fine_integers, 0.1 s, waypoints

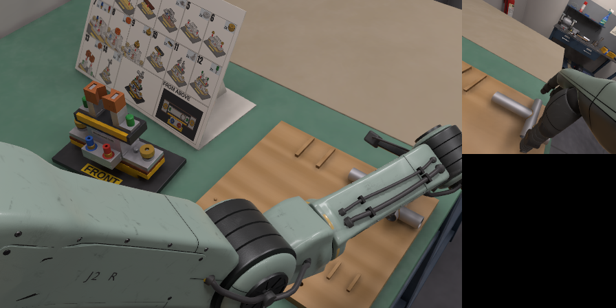R 715 -335 67, 6 16 -99, 96 -30 1, 77, tips 19 -9 149, 20 121 149, 8 53 89, -13 49 80. Base. Camera 15 -265 819, 64 25 -73, 36 -93 -1
71457,-33479,6716,-24429,-18032,-2171,7650,1911,-887,14870,1987,12085,14937,811,5260,8903,-1326,4860,7962,0,0,0

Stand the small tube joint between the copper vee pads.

71159,-33344,4307,-24428,-18031,-2175,7658,1932,-845,14865,1983,12090,14934,740,5263,8913,-1324,4860,7973,-1,1,-6
